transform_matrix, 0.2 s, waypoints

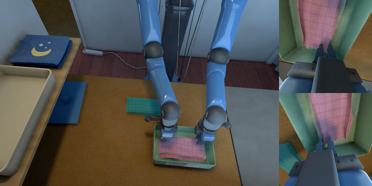R 664 -55 38, 11 2 -99, 99 1 11, 18. L 663 118 37, 10 1 -99, -99 -1 -10, 18. Base. Camera 969 -162 862, -55 -4 -83, -9 100 2
right matrix: -0.010 0.994 0.111 0.664 1.000 0.008 0.019 -0.055 0.018 0.111 -0.994 0.038; gripper: 0.018
left matrix: 0.009 -0.995 0.103 0.663 -1.000 -0.007 0.013 0.118 -0.012 -0.103 -0.995 0.037; gripper: 0.018
base: 0.000 0.000 0.000

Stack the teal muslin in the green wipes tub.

right matrix: -0.010 0.993 0.115 0.664 1.000 0.008 0.019 -0.055 0.018 0.115 -0.993 0.078
left matrix: 0.009 -0.995 0.104 0.663 -1.000 -0.007 0.013 0.118 -0.012 -0.104 -0.994 0.077
